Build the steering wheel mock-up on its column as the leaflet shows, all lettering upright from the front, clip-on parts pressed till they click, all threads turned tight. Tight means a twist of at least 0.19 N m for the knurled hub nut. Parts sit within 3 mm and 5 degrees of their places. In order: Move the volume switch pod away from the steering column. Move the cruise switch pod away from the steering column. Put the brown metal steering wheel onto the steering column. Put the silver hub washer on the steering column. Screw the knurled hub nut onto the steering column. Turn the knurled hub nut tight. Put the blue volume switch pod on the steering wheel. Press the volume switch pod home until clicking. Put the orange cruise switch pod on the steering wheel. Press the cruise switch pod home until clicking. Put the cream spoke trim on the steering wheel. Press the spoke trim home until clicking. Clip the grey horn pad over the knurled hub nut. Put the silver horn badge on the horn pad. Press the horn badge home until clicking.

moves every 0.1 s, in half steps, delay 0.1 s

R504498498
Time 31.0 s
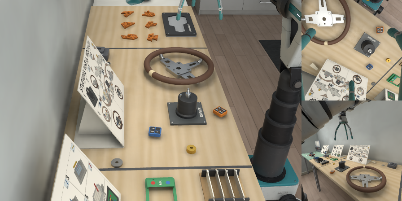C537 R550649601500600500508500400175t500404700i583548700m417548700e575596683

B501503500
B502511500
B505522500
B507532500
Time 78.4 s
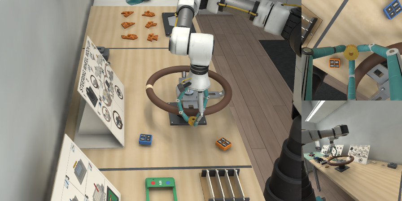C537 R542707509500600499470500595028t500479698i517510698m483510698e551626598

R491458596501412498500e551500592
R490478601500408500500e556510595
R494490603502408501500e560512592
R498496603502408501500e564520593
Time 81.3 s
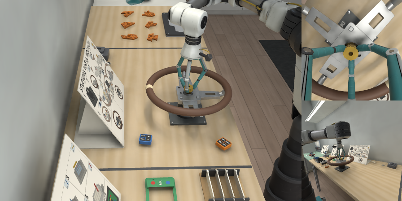C537 R543712560500600500401500490028t500478698i517509698m482510698e584636638

R500502500500638500500e506500506
R500502500500642500500
R500500500500642500500
R500500500500644500500
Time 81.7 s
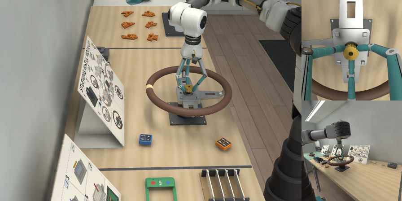C537 R543712561500600500421500562028t500478698i517509698m482510698e584636638

R502500501500644500500e508500507
R502502501500644500500
R502502501500644500500
R502502501502644501500e508500507
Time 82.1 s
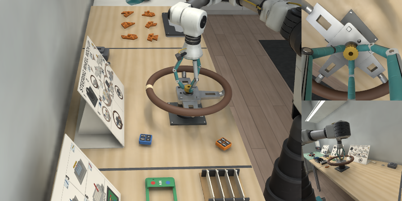C537 R543712561500600499489501599028t500478698i517509698m482510698e585636639

R502500501502644501500t500517495m519486492
R503500499502644501500
R503502499500644500500e506500506
R503502499500644500500
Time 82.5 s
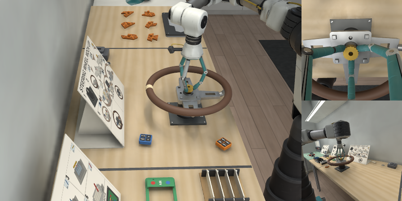C537 R543712561500600500564500577028t500478698i517509698m482509698e585636639

R503502499500644500500
R503502499500644500500
R504502498501644498500
R504502498501644498500
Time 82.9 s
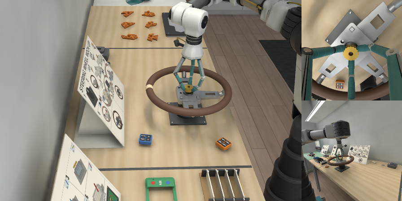C537 R544712561500600499600500508028t500478698i517509698m482509698e586636639

R504502498501644498500
R504502498501642498500
R504500498500642500500
R502502497500644500500
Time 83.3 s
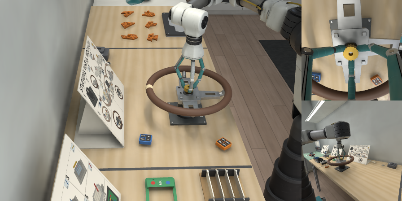C537 R544712560500600499576500435028t500478698i517509698m482509698e585637639

R502502497501644498500
R502502497501644498500
R502502497501636498500
R502500497500600500500
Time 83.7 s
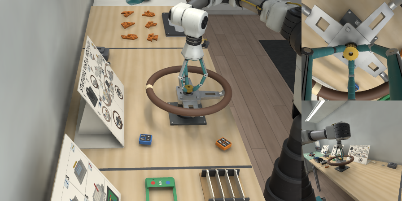C537 R543712560500600500507500400028t500478698i517509698m482509698e585638638

hold
Re504472500
Re504472500
hold
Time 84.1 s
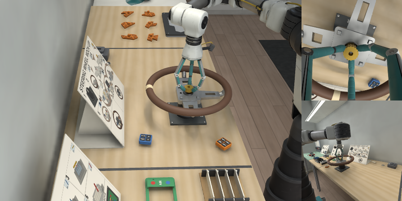C537 R543712560500600500483500402028t500478698i517509698m482509698e585638638

hold
R503502499500496500500t500509498i490493497m510492497
R503502499500484500500t500499500i500500501m500500501
R503502499500446500500i501500500m499500500
R503502499500406500500t500499500i501500500m499501500
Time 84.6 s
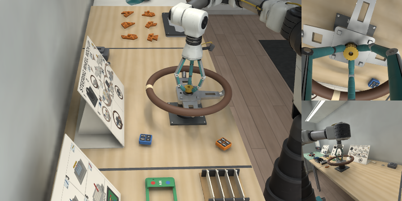C537 R543712560500600499487499401031t500477698i518511699m481510699e585638639

R503500499500376500500t500498500i502500499m499501499
R502498497500362500500t500498500m499502500e503500502
R502496497502358501500t500498500i502501500m499502500
R502496497502356501500t500501500m499501500
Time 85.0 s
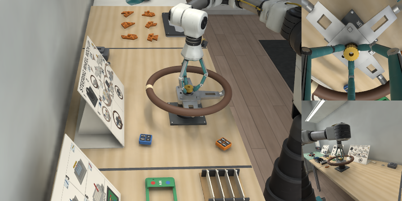C537 R543713560500600499551499414035t500474698i520511698m479511699e585639638

R501496498500356500500t500500501i503502500m498501500
R503496499500356500500i503502500m498501500e509500508
R503498499500356500500t500498500
R503498499499356502500t500498500i501501501m499501501
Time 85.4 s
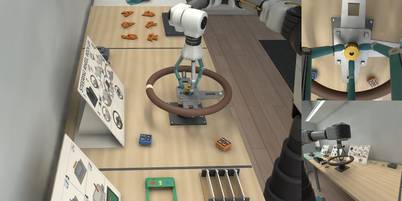C537 R543712560500600500598500478040t500474699i523513699m477513699e584639638

R501498498499356502500m499501501
R501498498500356500500e508500507
R501496498500356500500i500501500
R502496497500356500500
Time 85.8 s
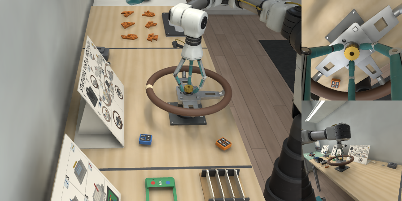C537 R543713560500600500583500555043t500472699i524514700m476514700e584639638

R504498498500358500500
R503498499499358502500e509500505
R501496498499356502500
R501496498499356502500
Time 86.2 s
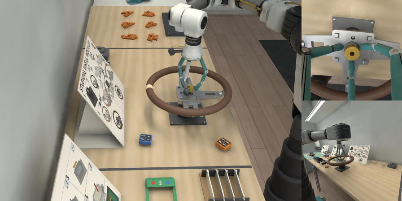C537 R543712560500600500518500598043t500472699i524514700m476514700e585639638

R501496498500356500500
R503498499500356500500e507500504
R503498499500356500500
R501498498500356500500
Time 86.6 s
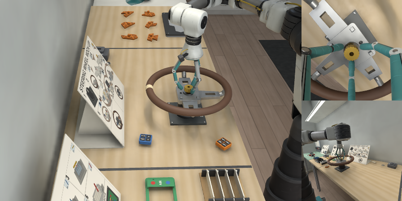C537 R543712560500600500441500581043t500472699i524514700m476514700e585639638

R501498498500356500500
R501498498500356500500e503500502
R501496498500356500500
R502496497499364502500
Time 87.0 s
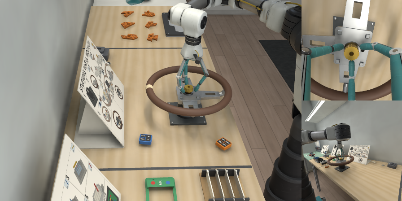C537 R543712561500600500401500514043t500472699i524514700m476514700e585639638

R504496498500402500500
R504496498500444500500
hold
hold
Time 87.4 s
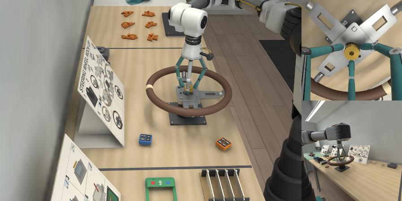C537 R543712561500600500407500462043t500472699i524514700m476514700e585639639

R501498498
hold
hold
Rt500504500i496497500m505497500
hold
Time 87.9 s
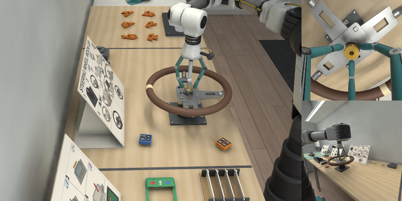C537 R543712561500600500408500461041t500473699i523514700m477513700e585639638

Rt500504500i496497500m505497500
Rt500504500i496497500m504498500
Rt500504500i496498500
Rt500501500i498499499
Rt500507498i489494496m511493496
Rt500514495i481489492m521488492
Rt500519493i476486490m526485489
Rm525486490
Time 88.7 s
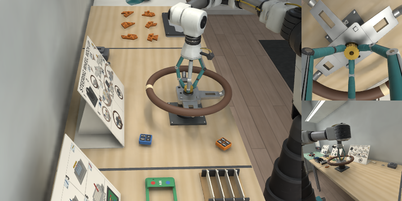C537 R543712561500600500408500461028t500479698i518511699m482510699e585639638

R504496498500524500500
R502496497500568500500t500517495e507498504
R502496497500608500500i476486491
R502496497500632500500
